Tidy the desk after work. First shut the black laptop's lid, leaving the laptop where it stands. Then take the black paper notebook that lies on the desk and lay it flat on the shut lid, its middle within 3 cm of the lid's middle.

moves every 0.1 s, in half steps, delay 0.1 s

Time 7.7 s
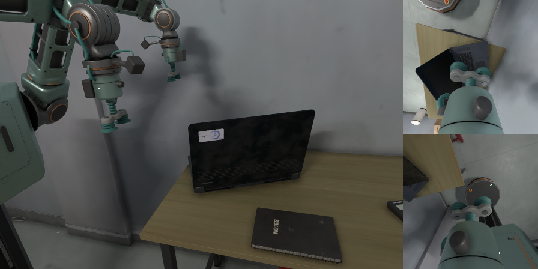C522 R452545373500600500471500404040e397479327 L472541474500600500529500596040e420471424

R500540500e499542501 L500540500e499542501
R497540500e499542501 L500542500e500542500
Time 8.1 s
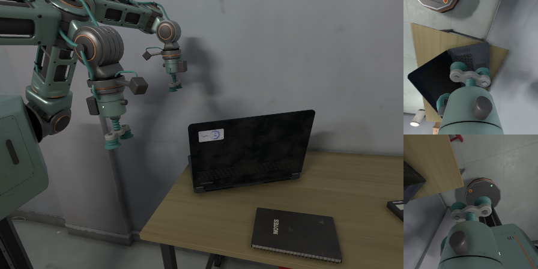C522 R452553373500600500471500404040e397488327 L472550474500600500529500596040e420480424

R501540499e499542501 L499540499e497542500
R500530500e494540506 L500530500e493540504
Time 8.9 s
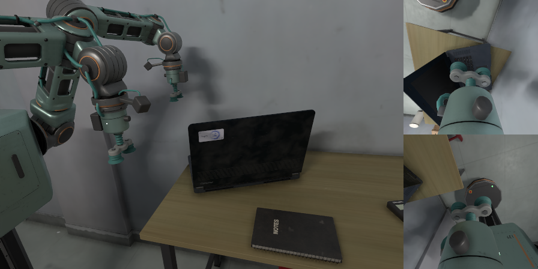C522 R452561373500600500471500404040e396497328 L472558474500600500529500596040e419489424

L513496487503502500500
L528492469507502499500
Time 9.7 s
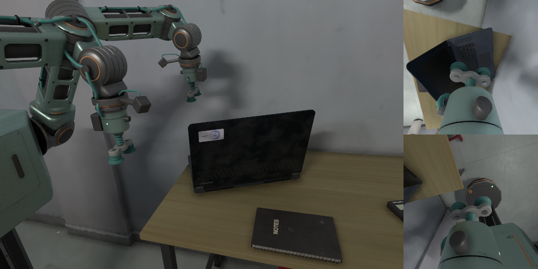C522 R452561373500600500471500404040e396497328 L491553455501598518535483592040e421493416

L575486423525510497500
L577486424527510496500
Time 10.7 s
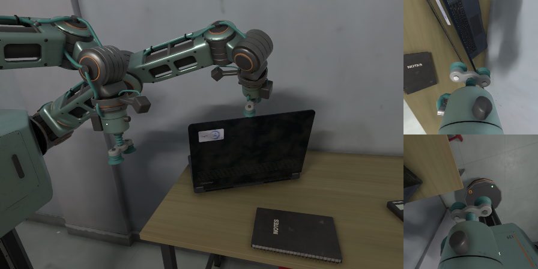C522 R452561373500600500471500404040e396497328 L533554420511580559546443568040e448524414

L530564507513506499500e523558500
L514544511509504497500e509526497
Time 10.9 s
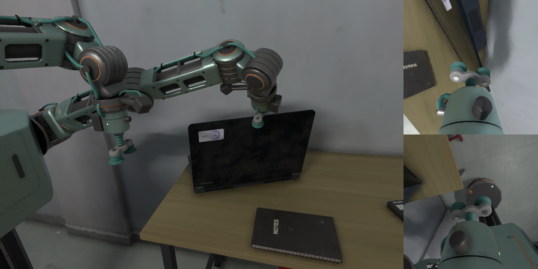C522 R452561373500600500471500404040e396497328 L537562420512576563547439564040e453535414

L503522509
hold
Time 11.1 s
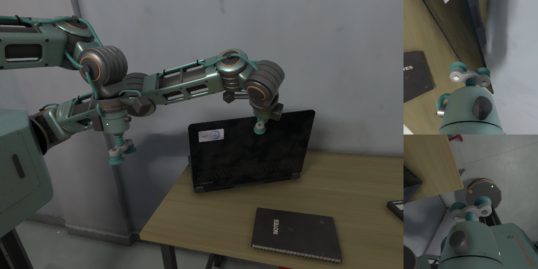C522 R452561373500600500471500404040e396497328 L538566421513574565548437562040e454538414

L501500501
hold
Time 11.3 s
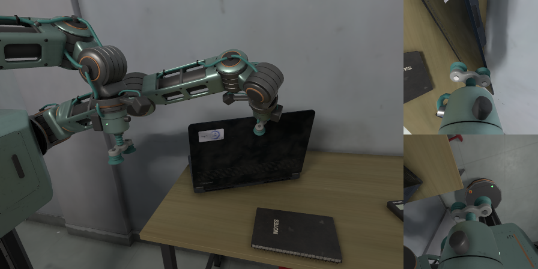C522 R452561373500600500471500404040e396497328 L538567421514574565547437562040e454538414

L500500500
hold
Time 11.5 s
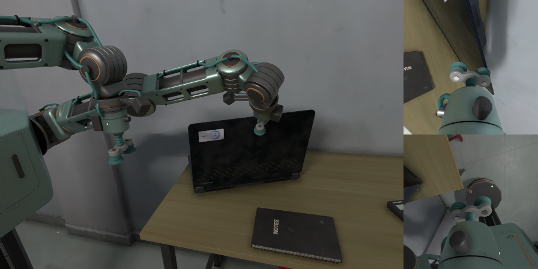C522 R452561373500600500471500404040e396497328 L538567421514575565548437562040e455538414

hold
L499510513
L498522527
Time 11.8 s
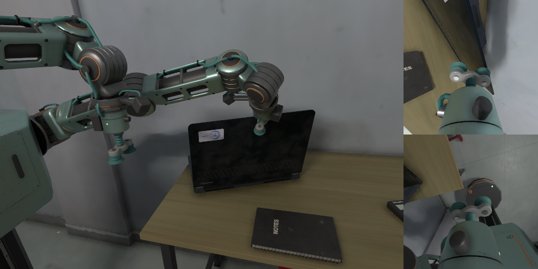C522 R452561373500600500471500404040e396497328 L538567421514574565548437562040e454538414

L500532540
L498532547499500501500
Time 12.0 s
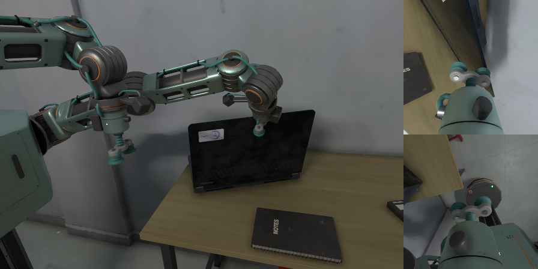C522 R452561373500600500471500404040e396497328 L538569424514574565548437561040e454537414

L494524568494500503500
L490514592490500501500
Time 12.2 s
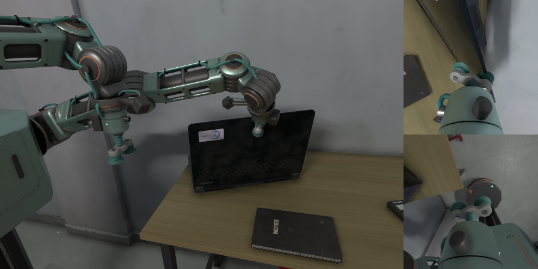C522 R452561373500600500471500404040e396497328 L538572428514574565548437561040e454536414

L485518616487500501500
L481526629482498501500
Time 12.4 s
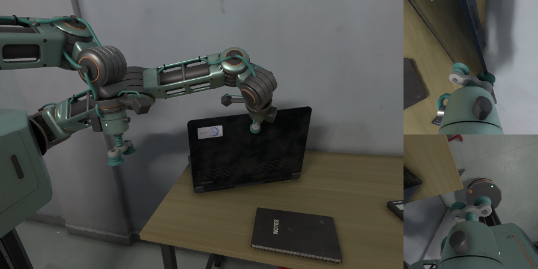C522 R452561372500600500471500404040e396497327 L537571435514576564549438562040e453533415

L481538629479498501500
L482548622479498501500
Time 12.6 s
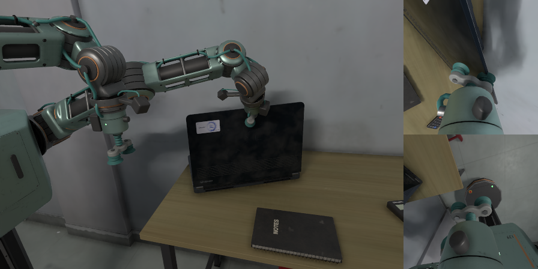C522 R452561372500600500471500404040e396497328 L536571444514578561549440564040e453531418

R503500500 L487558609480500500500
L488568605480500500500
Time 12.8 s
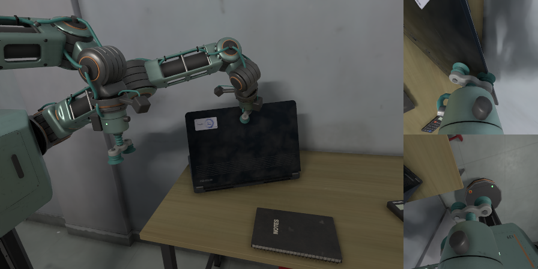C522 R451561373500600500471500404040e396497328 L533574460513583554549447569040e453530421

L489576598480500500500
L490584592477500500500
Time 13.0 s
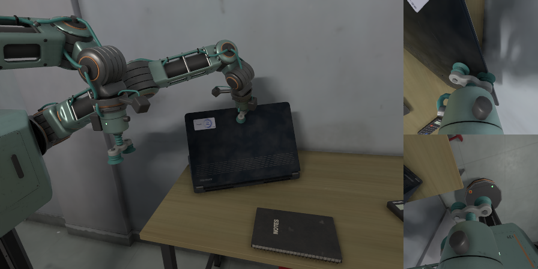C522 R451561373501600500471500404040e396497328 L531578472513586549550452572040e455531425

L491592582477502500500e522538554
L492598575479502501500
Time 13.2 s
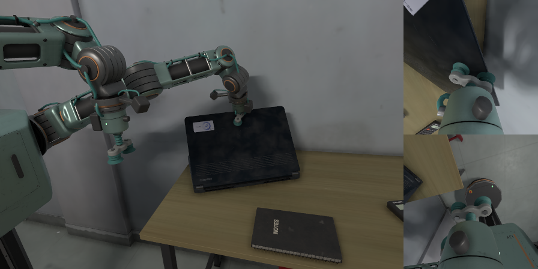C522 R451561373501600500471500404040e396497328 L530583479513589544550456575040e456533430

L494598574480500500500
R500500503 L492600569477500500500
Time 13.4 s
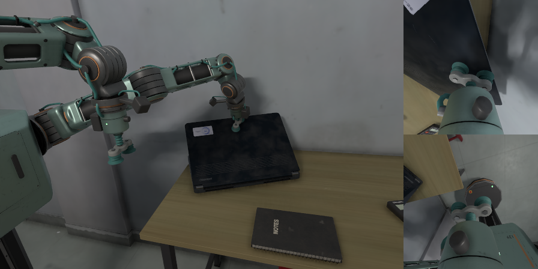C522 R452561373500600500471500404040e396497328 L529595489513593535551464578040e458538437

L491606559476502501500
L494606548477502500500
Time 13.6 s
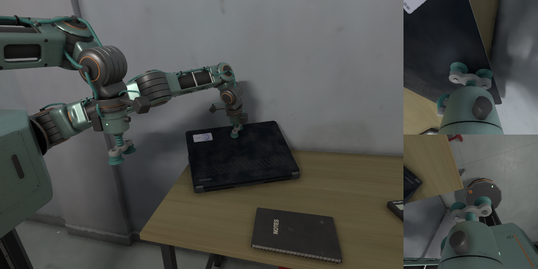C522 R452561373500600500471500404040e396497328 L528605495513595528551470581040e460542444

R500500500 L496592532480502500500
L497574523483502500500
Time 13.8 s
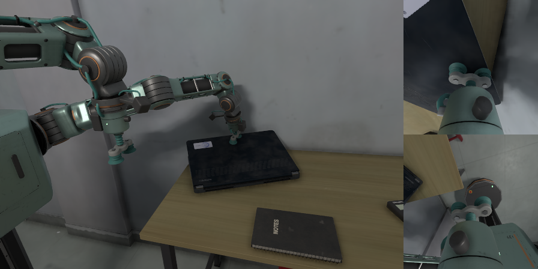C522 R452561373500600500471500404040e396497328 L527616500513597520551477583040e460547453

L499554513486502500500
L500542508490500499500
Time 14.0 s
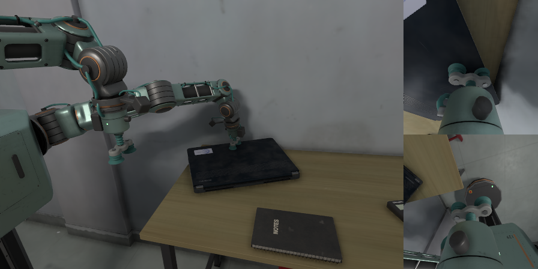C522 R452561373500600500471500404040e396497328 L527622502513598515552481583040e460552460

L500534506492500500500
L500530503
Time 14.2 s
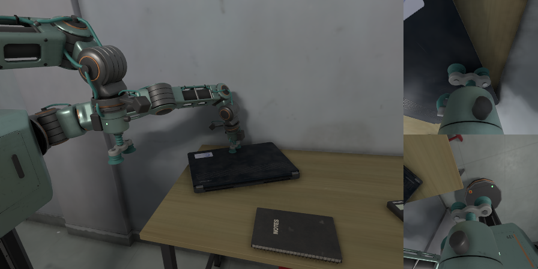C522 R452561373500600500471500404040e396497328 L526627504513599510552485584040e459554464

L499528504494502500500
L499534504
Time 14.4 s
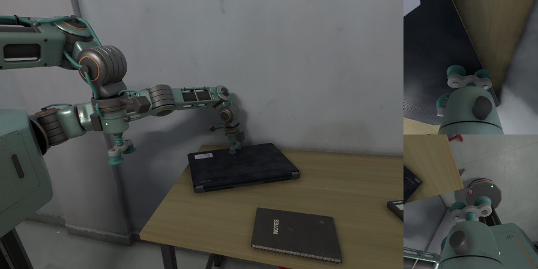C522 R452561373500600500471500404040e396497328 L527629504513599508552487585040e459556466

L499536504496500501500
R506502506
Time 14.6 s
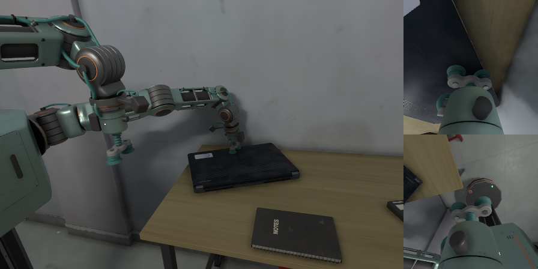C522 R451561372501600500471500404040e396497327 L527629504514599506552488585040e458557469

hold
hold
